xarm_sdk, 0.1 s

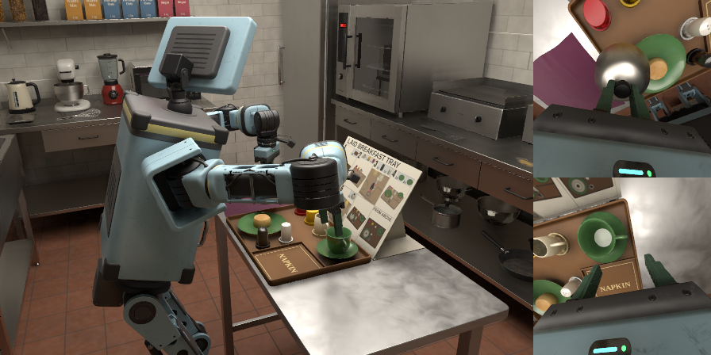R 428 -244 136, 16 0 -99, 0 -100 0, 76. L 373 126 158, -1 0 -100, -71 -71 1, 27. Base. Camera -142 -1288 742, 32 88 -36, 94 -35 -3
right.set_servo_cartesian([428.2, -243.6, 135.7, 179.9, -9.5, 0.2])
right.set_gripper_position(585)
left.set_servo_cartesian([372.9, 126.3, 158.2, 179.7, 0.2, -45.0])
left.set_gripper_position(206)
base.move(0.0, 0.0, 0.0)

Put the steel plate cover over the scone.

right.set_servo_cartesian([428.0, -243.1, 135.5, 179.8, -9.5, 0.2])
left.set_servo_cartesian([341.2, 82.0, 163.1, 179.4, 0.1, -45.1])
left.set_gripper_position(93)
base.move(-0.1, -0.1, 0.0)
